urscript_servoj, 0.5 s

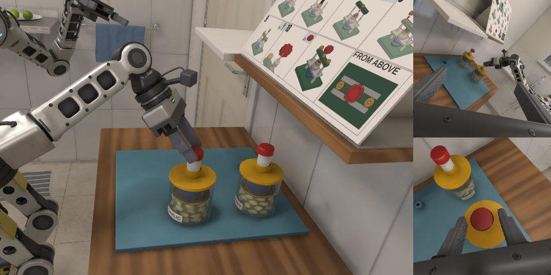R joints 48 64 -26 105 -131 91 45, 519 -436 181, 56 -25 -79, -41 -91 0, 50. L joints 36 37 4 130 -87 70 19, 398 124 351, 44 -89 -11, -79 -44 43, 110. Torso joints 385. Base. Camera 327 -1006 516, 32 83 -45, 95 -31 10
servoj([0.8313, 1.1183, -0.4600, 1.8246, -2.2891, 1.5923, 0.7811]) # right
rq_move(138) # right
servoj([0.6351, 0.6438, 0.0616, 2.2774, -1.5210, 1.2189, 0.3331]) # left
rq_move(0) # left
set_torso([0.385])
set_base([0.000, 0.000, 0.0000])

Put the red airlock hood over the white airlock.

servoj([0.9739, 1.1435, -0.4126, 1.9407, -2.1861, 1.8099, 0.8138]) # right
rq_move(69) # right
